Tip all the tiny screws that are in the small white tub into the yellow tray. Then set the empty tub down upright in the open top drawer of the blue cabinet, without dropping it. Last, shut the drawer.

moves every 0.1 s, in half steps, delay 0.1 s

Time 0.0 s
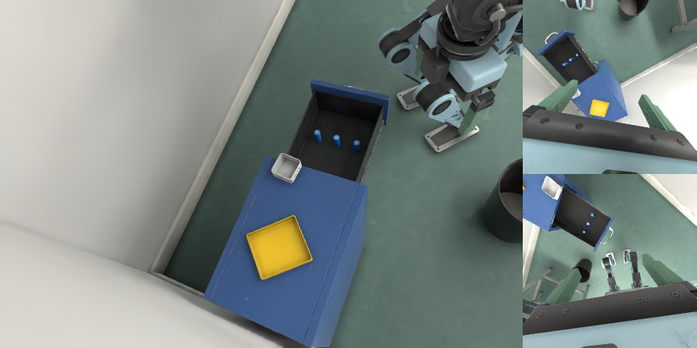C564 R506643424500600500463500593110e490624490 L541644334500600501537501407110e615609345

hold
E502507
E505523
E508535
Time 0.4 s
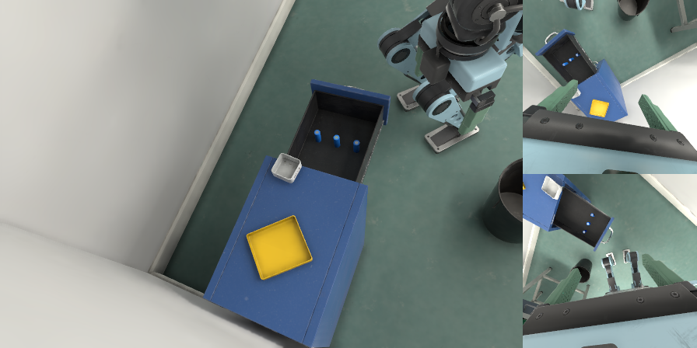C564 R506643424500600500463500593110e490624490 L541644334500600501537501407110e615609345

E507533
hold
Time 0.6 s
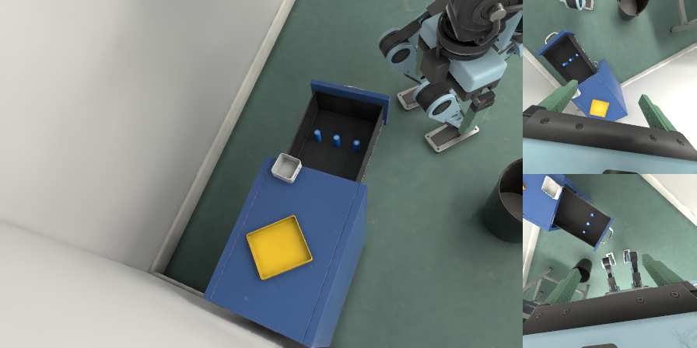C564 R506643424500600500463500593110e490624490 L541644334500600501537501407110e615609345

hold
hold
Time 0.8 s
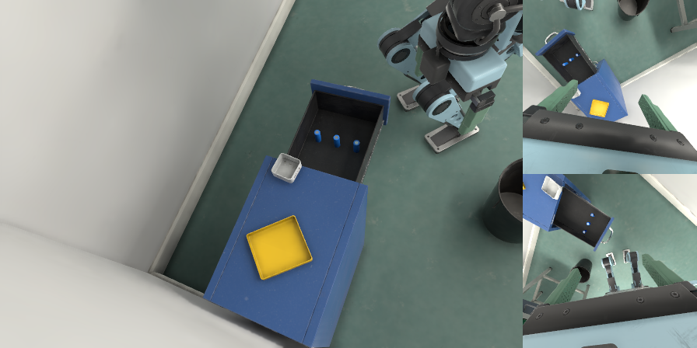C564 R506643424500600500463500593110e490624490 L541644334500600501537501407110e615609345

hold
hold
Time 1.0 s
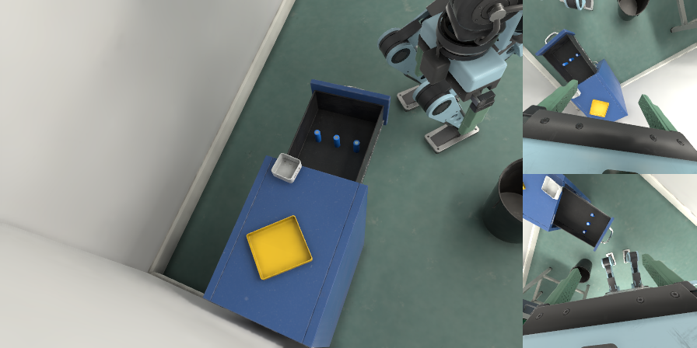C564 R506643424500600500463500593110e490624490 L541644334500600501537501407110e615609345

hold
L500500500500500500478
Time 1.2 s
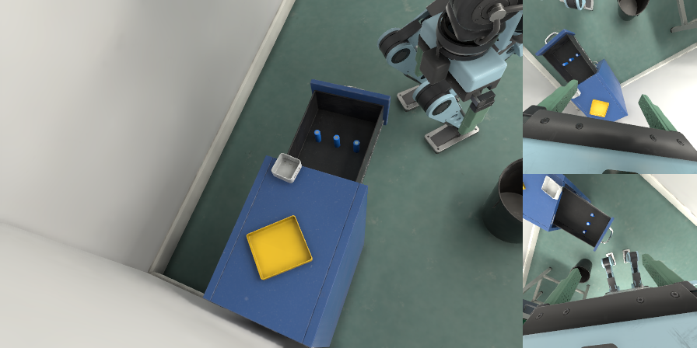C564 R506643424500600500463500593110e490624490 L541644334500600501537501407110e615609345

L499504502504498502500
L498510504506494505500
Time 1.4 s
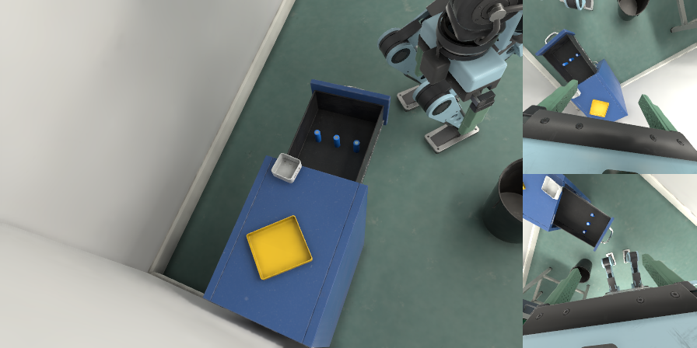C564 R506643424500600500463500593110e490624490 L541644334500600501537501407102e615610345

L496516503510488507500
L496522504514482512500
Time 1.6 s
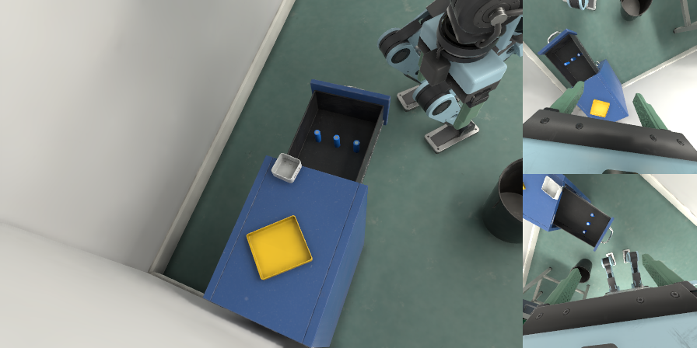C564 R506643424500600500463500593110e490624490 L541645335497600504540504408088e616611344

L494530508520480514500
L493536510523478516500
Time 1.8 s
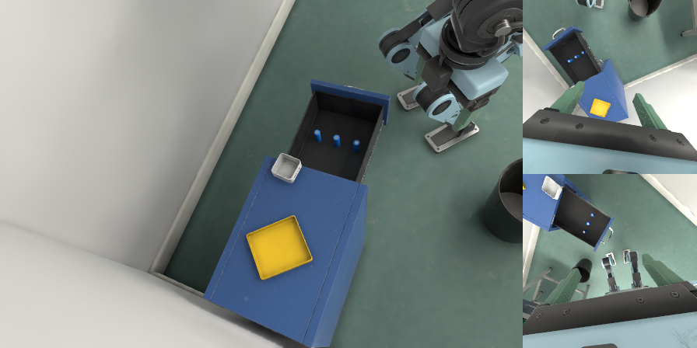C564 R506643424500600500463500593110e490624490 L540648335492599509546512412088e619615341

L491538509525476517500
L488540510525478517500
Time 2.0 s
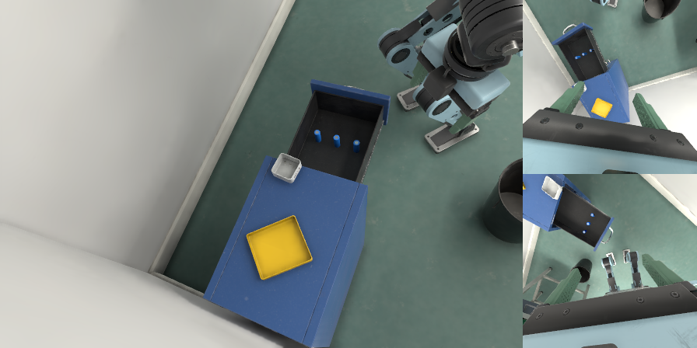C564 R506643424500600500463500593110e490624490 L539652336485597517552523418088e622619338

L488540510528480516500
L487542509528480516500
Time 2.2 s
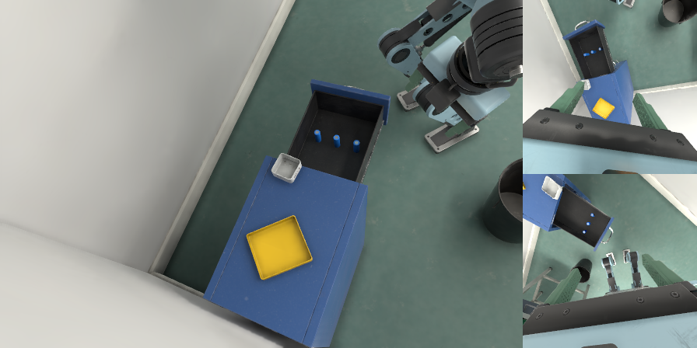C564 R506643424500600500463500593110e490624490 L538655337479595523556531423088e624622337

L485544508529480514500
L484544510529480514500e522566473
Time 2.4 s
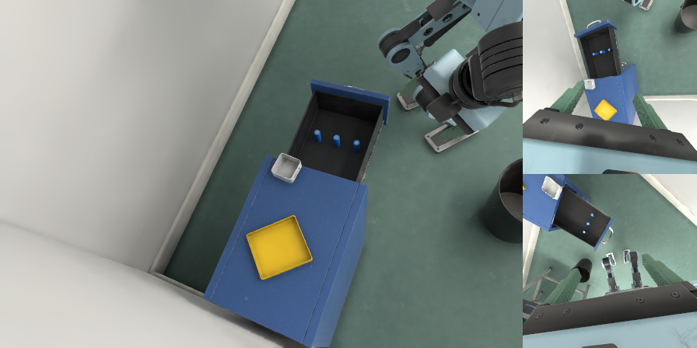C564 R506643424500600500463500593110e490624490 L537660338471591531559542432088e627629333

L483544512530480512500e520568477
L481544511530482511500e516574477
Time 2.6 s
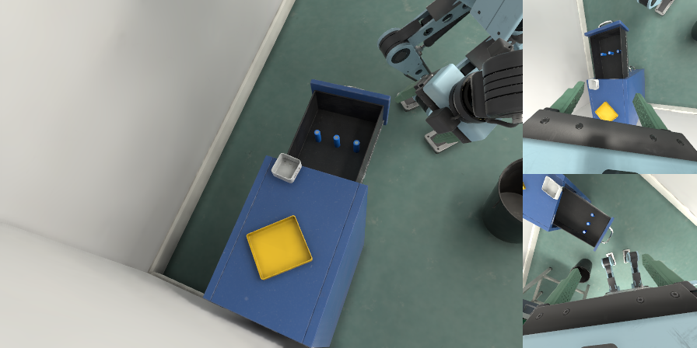C564 R506643424500600500463500593110e490624490 L535666340462584539562555444088e630640329

L479546512531482509500e510568480
L476546513532482507500e508550488
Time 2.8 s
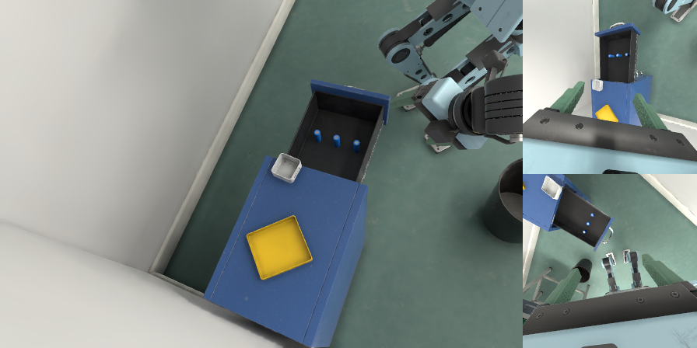C564 R506643424500600500463500593110e490624490 L533670341456577546563563455088e632648327

L474546512533482505500e505534494
L472548511534482503500e504526496
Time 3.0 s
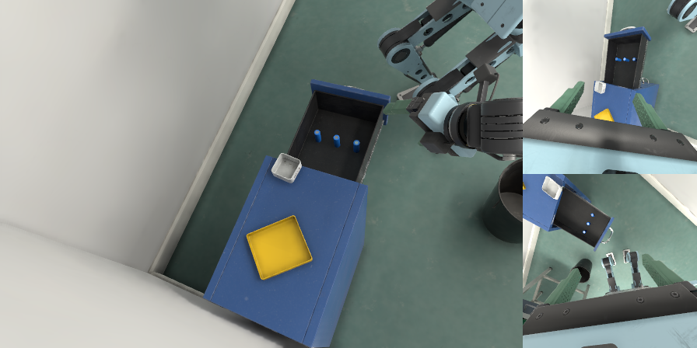C564 R506643424500600500463500593110e490624490 L530675342451570552564569468088e632652326

L471546510534482499500e495522493
L468546511533482496500
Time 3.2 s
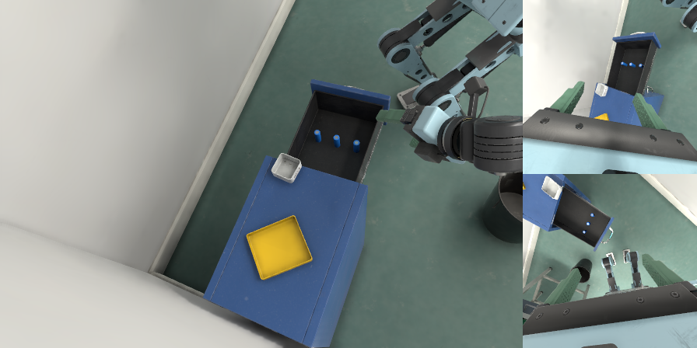C564 R506643424500600500463500593110e490624490 L528679343447564556565573478088e632653326

L463548511529482494500
L461546512530480493500
